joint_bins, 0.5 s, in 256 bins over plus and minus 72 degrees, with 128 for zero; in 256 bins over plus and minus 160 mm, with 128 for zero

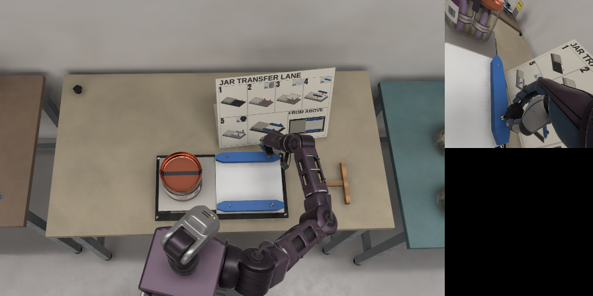R joints 46 37 -51 71 82 -61 -49, 549 -159 103, -1 -1 -100, 43 90 -1, 27, tips 12 18 104, 20 58 105, 5 59 105, -9 36 47, -18 35 43. Torso joints 829. Base. Camera -85 -95 1608, 37 6 -93, 23 -97 3

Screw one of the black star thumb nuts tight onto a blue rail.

127 128 129 128 129 129 127 38 128 128 128 128 128 128 128 128 128 128 128 128 128 128 128 128 128 128 128
